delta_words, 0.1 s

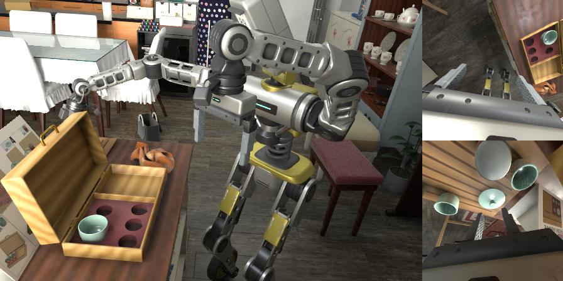R -526 615 1068, -31 90 -29, 67 -1 -75, 40. L 39 315 548, 0 100 0, -73 0 68, 110. Base. Camera 726, 3 48 87, 100 -6 0

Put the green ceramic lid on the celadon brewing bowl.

R left 2 up 1 near 1 tipaway 0 L right 0 B500500500
